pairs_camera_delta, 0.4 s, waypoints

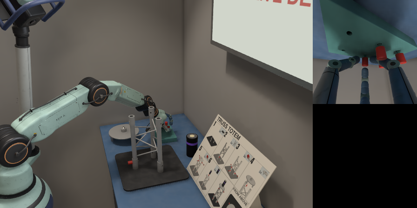R 67 129 1707, 52 52 68, -27 -65 71, 29, tips 0 -22 147, 20 11 147, -19 11 147. Base. Camera 858, -4 -92 -40

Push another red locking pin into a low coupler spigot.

position x=+0 y=+0 z=+0 rotation rx=-0.4 ry=-0.1 rz=+0.1 grip=-12 thumb thumb_x=+0 thumb_y=+7 thumb_z=+0 index index_x=-6 index_y=-3 index_z=+0 middle middle_x=+6 middle_y=-4 middle_z=+0 | base forward=+0 left=+0 turn_left=+0.0
